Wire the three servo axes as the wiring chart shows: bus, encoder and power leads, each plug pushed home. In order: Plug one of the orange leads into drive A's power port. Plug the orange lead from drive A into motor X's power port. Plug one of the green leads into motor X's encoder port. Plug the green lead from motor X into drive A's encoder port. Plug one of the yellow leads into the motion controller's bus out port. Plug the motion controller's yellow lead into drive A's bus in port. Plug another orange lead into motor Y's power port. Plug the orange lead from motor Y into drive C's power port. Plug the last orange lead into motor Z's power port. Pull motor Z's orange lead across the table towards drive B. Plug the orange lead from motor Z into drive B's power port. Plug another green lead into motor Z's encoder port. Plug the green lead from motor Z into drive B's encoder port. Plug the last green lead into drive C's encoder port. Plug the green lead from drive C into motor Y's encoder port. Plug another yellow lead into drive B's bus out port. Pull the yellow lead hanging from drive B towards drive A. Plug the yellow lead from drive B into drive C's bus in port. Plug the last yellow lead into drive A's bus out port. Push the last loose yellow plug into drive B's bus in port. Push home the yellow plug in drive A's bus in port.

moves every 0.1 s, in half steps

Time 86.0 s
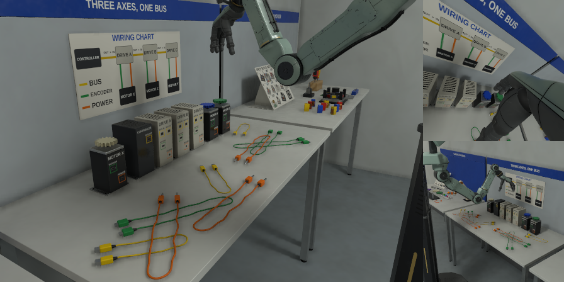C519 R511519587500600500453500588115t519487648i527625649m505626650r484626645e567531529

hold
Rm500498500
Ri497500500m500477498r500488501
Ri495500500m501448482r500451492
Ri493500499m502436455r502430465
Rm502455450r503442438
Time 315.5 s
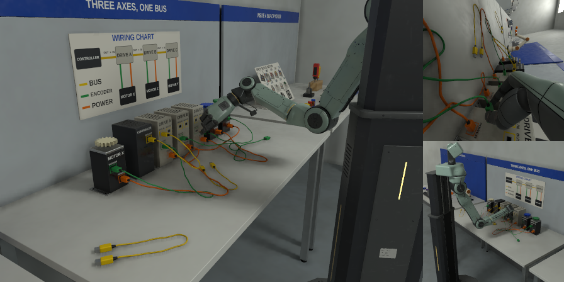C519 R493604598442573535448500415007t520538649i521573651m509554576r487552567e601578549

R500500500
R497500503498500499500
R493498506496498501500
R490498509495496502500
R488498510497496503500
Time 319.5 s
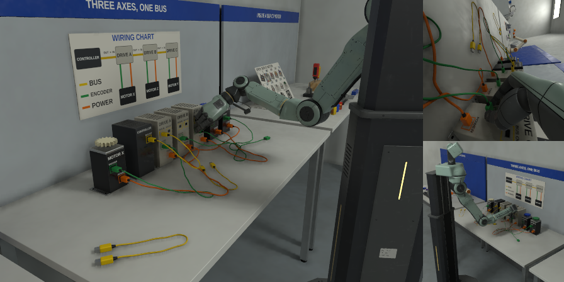C519 R487604602440574531451497413007t522538648i521574651m509554576r487552567e595574555

R503500499499504502500t501500500
Rt501499500i500500499
Rt501497499i500502499
Rt499493500i499507500m500498503r500499503
Rt498493500i499508500m500499505r500499506
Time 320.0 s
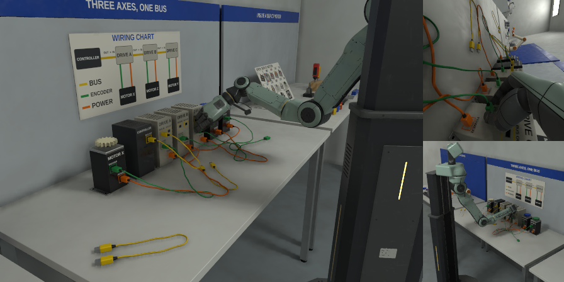C519 R487604602440574532450496413010t523536648i521577650m509554576r487552567e596574555

Rt497496501i499504500m500498509r500499506
R510494497m499499509r500499507
R521484495502502501500m499500504r500499506
R529474485504510501500t499500500m500500503r500498505
R532468476506520502500m500500503
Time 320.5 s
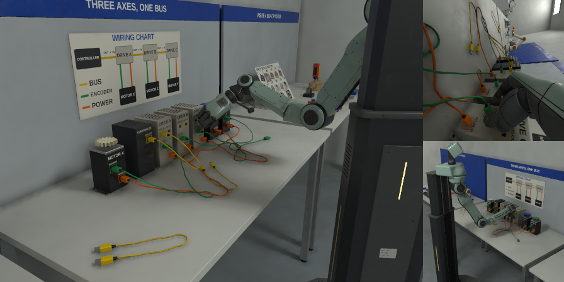C519 R490602601441573533448497414018t520530649i520583650m508552586r487550578e599577552

R534470472506534500500m500500503
R534474476507548498500m500501502
R539484491505556498500
R546492508501560496500m500501501
R554500522499564496500
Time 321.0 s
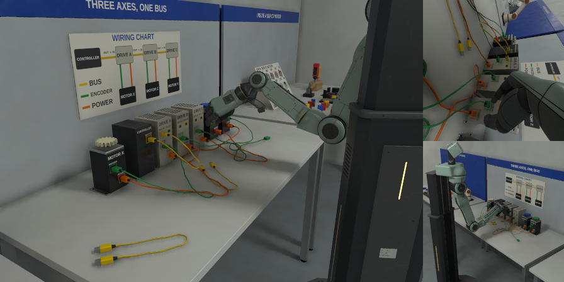C519 R503595598465572560415502447018t520530649i520582650m508552589r487548579e611584536

R565506537497570497500
R577514552496574499500
R585520565494576498500
R589524571494574500500
R588528575497568501500
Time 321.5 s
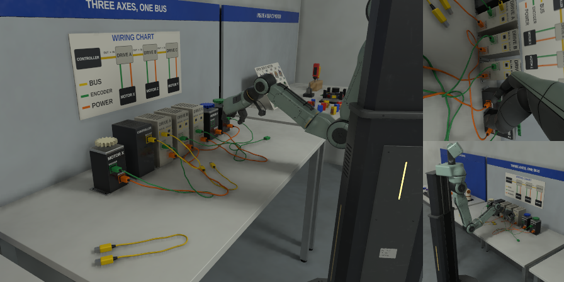C519 R527599613510576564401502514018t520530649i520582650m508552589r487548579e616586531

R587532577500564500500
R582532573500558500500
R575532568502552501500
R565532562503544497500
R555532554506536496500
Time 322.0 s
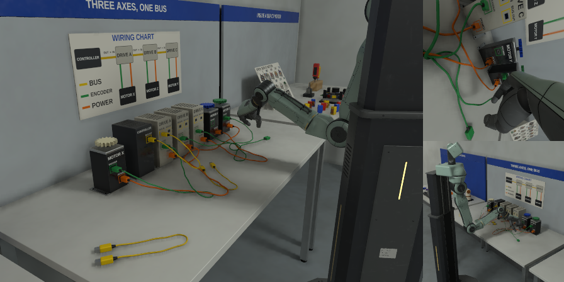C519 R548607630538577552419500559018t520530649i520582650m508552589r487548579e616586534

R546532544506528496500
R535530532504522495500
R521528523503514497500
R512522513503508497500
R505512504
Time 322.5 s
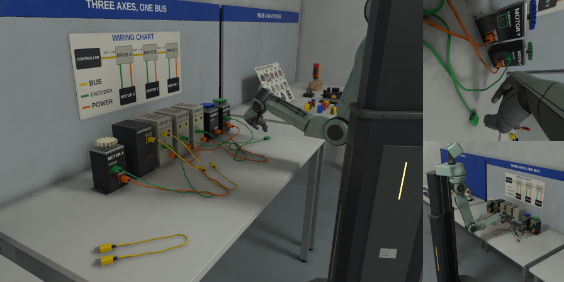C519 R559615639551573545434500575018t520530649i520582650m508552589r487548579e615585536

R500504500
hold
hold
R510500495
R522502491500498500500
